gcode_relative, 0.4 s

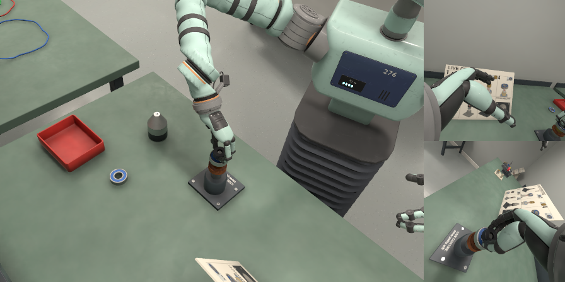R 486 -260 157, 0 -1 -100, 49 87 -1, 24, tips 14 21 104, 21 57 106, 5 57 105. L 563 97 348, 0 -84 -55, -100 5 -8, 81, tips 13 10 103, 18 -89 104, 3 -89 105. Base. Camera 993 -79 806, -61 -25 -75, -46 88 8

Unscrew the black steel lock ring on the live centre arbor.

T1 G91 G1 X-0.4 Y0.8 Z1.2 A0.3 B-0.2 C36.8 S9.4
T2 G91 G1 X0.3 Y-0.3 Z-0.1
